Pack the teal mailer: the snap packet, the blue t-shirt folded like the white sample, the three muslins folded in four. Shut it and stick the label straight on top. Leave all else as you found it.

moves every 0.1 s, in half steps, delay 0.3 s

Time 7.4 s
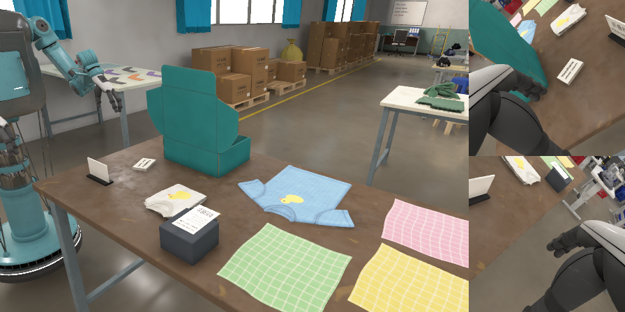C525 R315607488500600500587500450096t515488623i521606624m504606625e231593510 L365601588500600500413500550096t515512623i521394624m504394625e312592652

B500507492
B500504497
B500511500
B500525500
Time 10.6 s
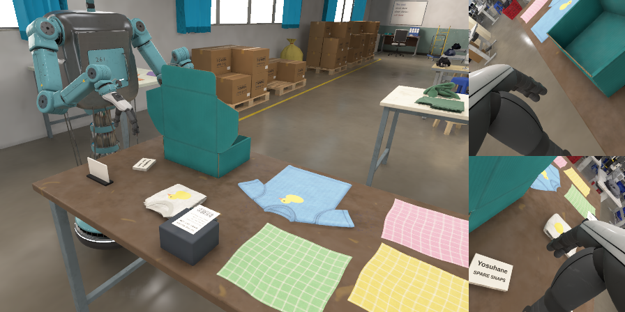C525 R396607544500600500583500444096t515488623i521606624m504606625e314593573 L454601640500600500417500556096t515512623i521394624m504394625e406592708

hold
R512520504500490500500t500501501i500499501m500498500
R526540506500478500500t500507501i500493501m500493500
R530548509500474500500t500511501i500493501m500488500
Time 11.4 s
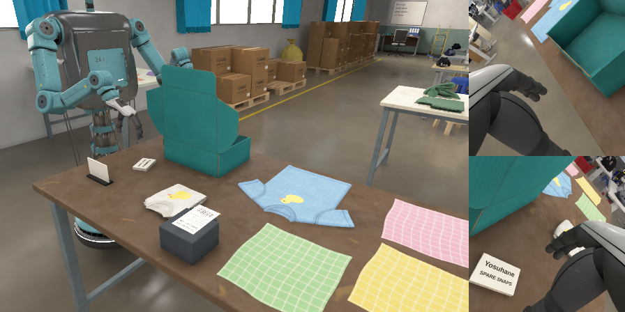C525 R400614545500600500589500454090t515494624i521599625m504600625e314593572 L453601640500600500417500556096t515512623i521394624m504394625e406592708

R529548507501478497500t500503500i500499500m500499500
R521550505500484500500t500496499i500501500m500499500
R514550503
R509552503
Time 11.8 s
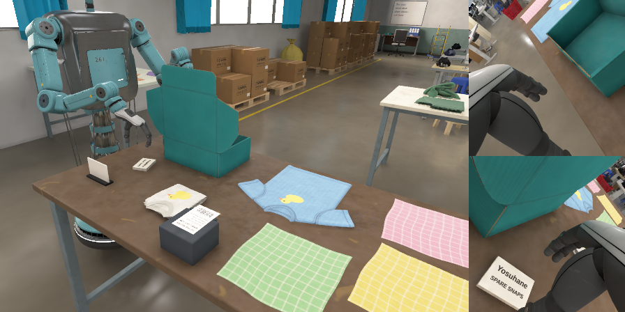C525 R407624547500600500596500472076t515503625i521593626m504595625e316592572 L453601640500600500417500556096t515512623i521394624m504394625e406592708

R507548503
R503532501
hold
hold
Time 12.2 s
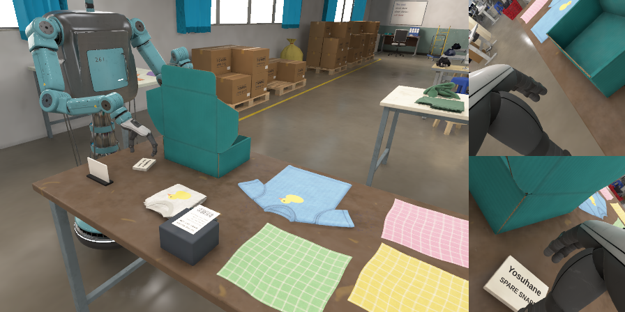C525 R411635547500600500598500479079t515500624i521594626m504594625e319592573 L453601640500600500417500556096t515512623i521394624m504394625e406592708

hold
R500514500
R500528500
R500534500
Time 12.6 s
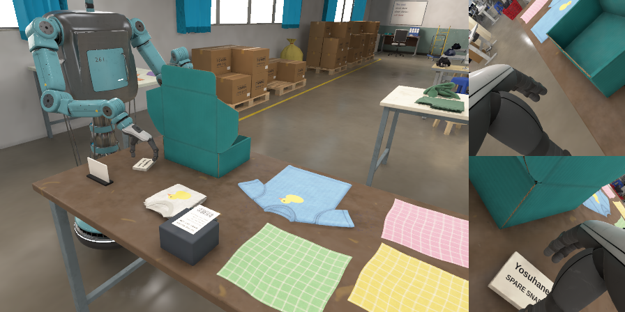C525 R411639547500600500598500479080t515499624i521594626m504594625e319593573 L453601640500600500417500556096t515512623i521394624m504394625e406592708

R500532500
R500520500
hold
R500500500
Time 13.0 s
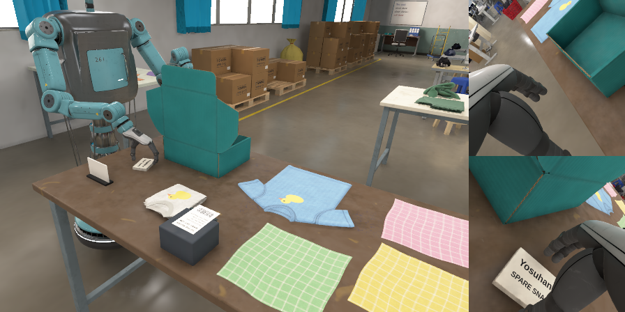C525 R411644547500600500598500479080t515499624i521594626m504594625e319593574 L453601640500600500417500556096t515512623i521394624m504394625e406592708

Rt500504500i500499500m500497500
Rt500510500i500493500m500492500
Rt500513500i500489500m500488500
Rt500513500i500489500m500488500
Rt500505500i500490500m500490500
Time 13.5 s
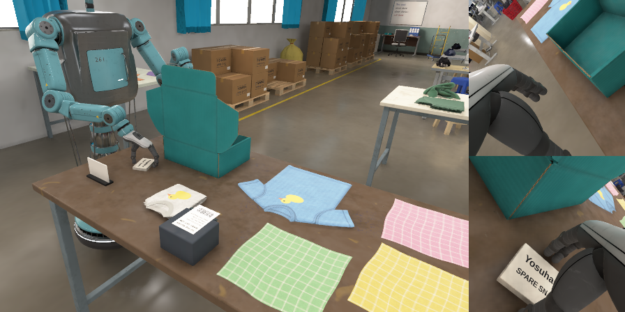C525 R411646547500600500598500479077t515501624i521594626m504593625e320593575 L453601640500600500417500556096t515512623i521394624m504394625e406592708

Rt500499500i500496500m500501500
Rt500503500i500500499m500500499
Rt500509500i500500499m500500499
Rt500513499i500497499m500496499
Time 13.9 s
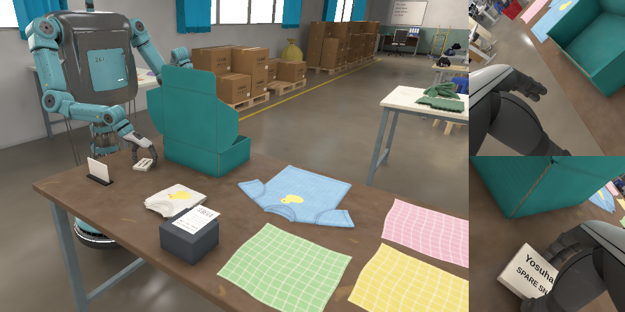C525 R411646547500600500598500479057t515510624i521582626m504581626e320593575 L453601640500600500417500556096t515512623i521394624m504394625e406592708

Rt500510499i500495500
Rt500510499i500493500m500494500
Ri500492500
hold
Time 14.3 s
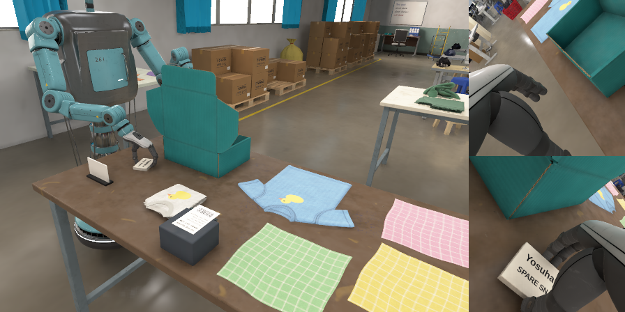C525 R411646547500600500598500479056t515513624i521583625m504583625e320593575 L453601640500600500417500556096t515512623i521394624m504394625e406592708

R500498500t501511499
R500482500
R500462500
R500454500
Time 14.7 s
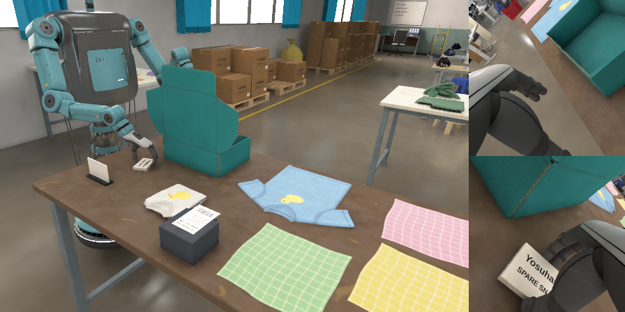C525 R411646547500600500598500479055t515512624i521582625m504582625e320593575 L453601640500600500417500556096t515512623i521394624m504394625e406592708

R497452499
R482444502500504500500
R467436505500510500500
R460432505500512500500
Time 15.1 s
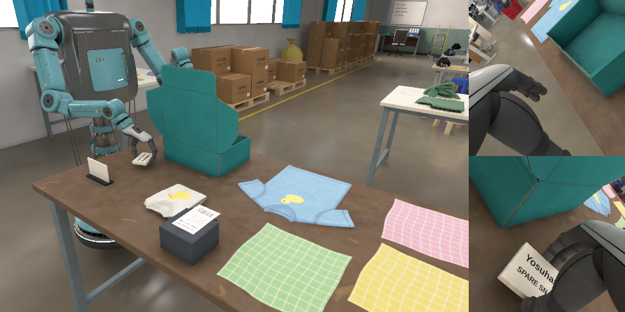C525 R411639547500600500598500479055t515512624i521582625m504582626e319593574 L453601640500600500417500556096t515512623i521394624m504394625e406592708

R461432507500510500500
R460432505500510500500
R458434507501512502500
R461432507501512502500
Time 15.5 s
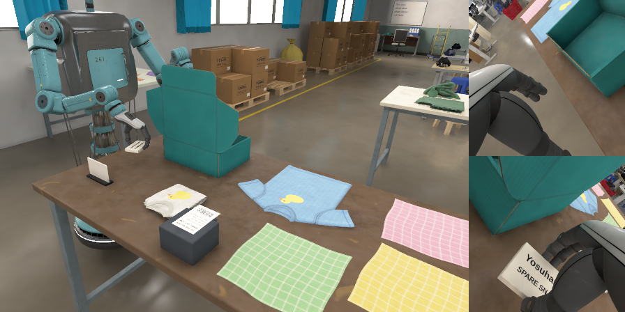C525 R404625548500600500596499472055t515512624i521582625m504582626e314594573 L453601640500600500417500556096t515512623i521394624m504394625e406592708

R463438506501510502500
R476462504
R491486501500502500500
hold
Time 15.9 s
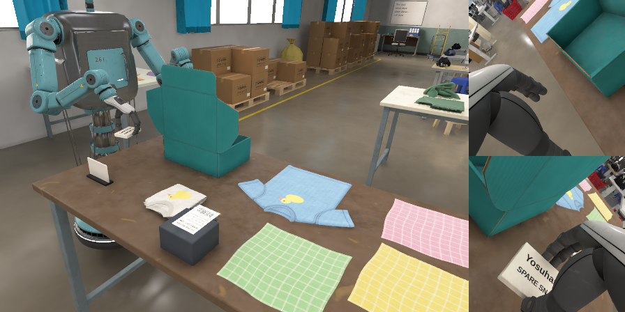C525 R396610550500600500593500464055t515512624i521582625m504582626e310594571 L453601640500600500417500556096t515512623i521394624m504394625e406592708

hold
B499500500
B492505500
B481513500
R499498506500500500500 B469521500
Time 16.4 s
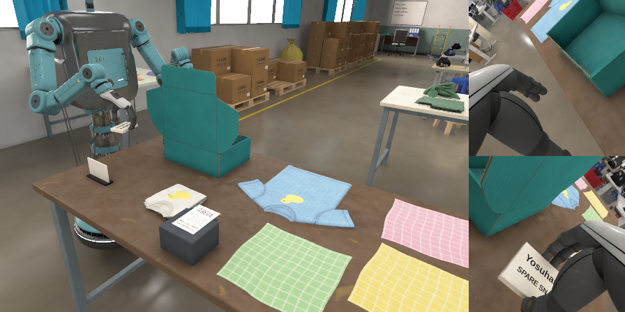C525 R393607550500600500593500463055t515512624i521582625m504582626e309593570 L453601640500600500417500556096t515512623i521394624m504394625e406592708

B460527500
B455530500
B456529499
B462525499
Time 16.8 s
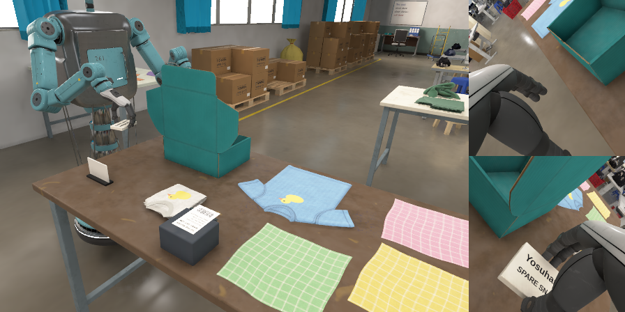C525 R389607561500600500593500463055t515512624i521582625m504582626e305593579 L449601650500600500417500556096t515512623i521394624m504394625e403592716

B473519500
R502502496 B486511500
B496507500
B501514500
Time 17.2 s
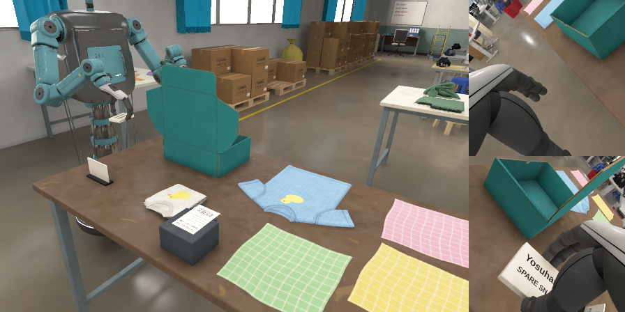C525 R381607582500600500593500463055t515512624i521582625m504582626e297593600 L440601671500600500417500556096t515512623i521394624m504394625e394592737

B502530500
B501544500
B499552500
B499552500
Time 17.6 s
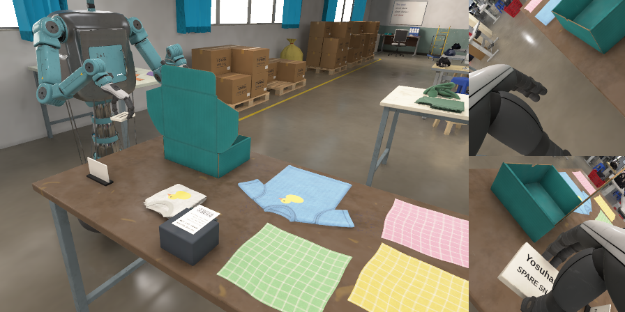C525 R382607586500600500593500463055t515512624i521582625m504582626e297593606 L442601676500600500417500556096t515512623i521394624m504394625e394592744

B500545500
B500532500
B500515500
B500504497
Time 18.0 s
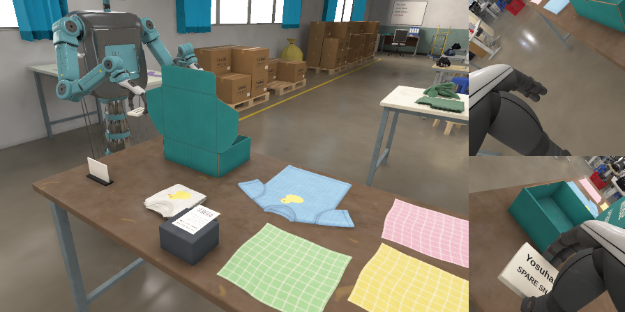C525 R395607605500600500593500463055t515512624i521582625m504582626e309593623 L455601695500600500417500556096t515512623i521394624m504394625e406592761

B500504492
B500510486
B500517479
B500523472
